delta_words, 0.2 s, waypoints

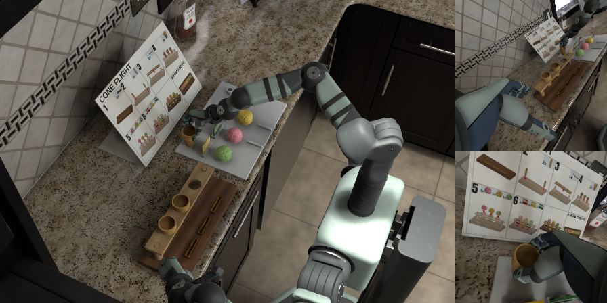R -101 1430 1178, -36 90 -25, -56 0 83, 48, tips 13 9 105, 18 70 106, 3 70 105, -11 66 102. L -78 1248 577, 29 91 29, 71 0 -70, 81, tips 13 10 103, 18 -89 104, 3 -90 105, -11 -90 102. Base. Camera 1506, 2 79 61, 100 -2 0

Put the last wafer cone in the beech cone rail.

R up 9 near 3 close 15t500503500i500498499m500498500r500499500 L right 0 tipaway 0 B500500500
